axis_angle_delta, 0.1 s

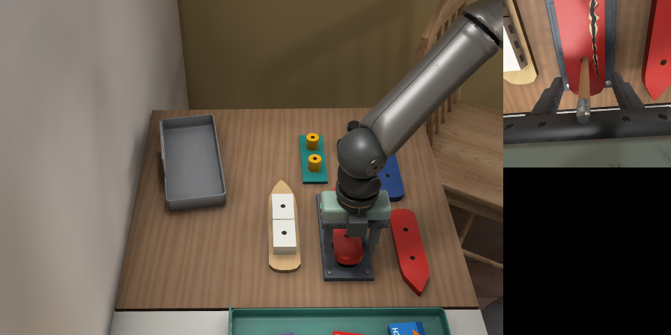R 590 117 58, 0 0 -100, -100 -1 0, 66. Base. Camera 743 828 929, 2 -72 -69, -100 -1 -2

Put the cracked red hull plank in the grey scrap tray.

position: 0.0 0.0 -0.7; rotation: 0.01 -0.98 -0.21 0.1
base: 0.0 0.0 0.0
